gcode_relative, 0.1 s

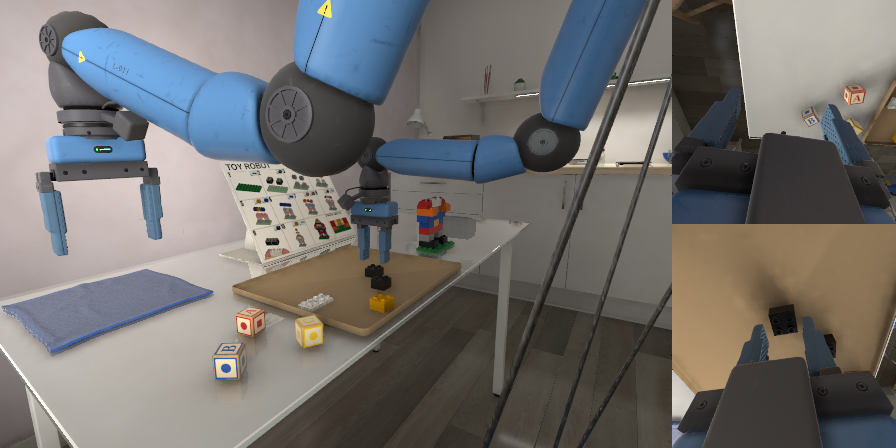R 492 -131 52, 0 0 -100, -99 -16 0, 41. L 509 373 183, 0 0 -100, 0 -100 0, 94. Base. Camera -17 484 276, 70 -69 -19, -70 -71 -3

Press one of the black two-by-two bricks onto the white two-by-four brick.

G4 P0
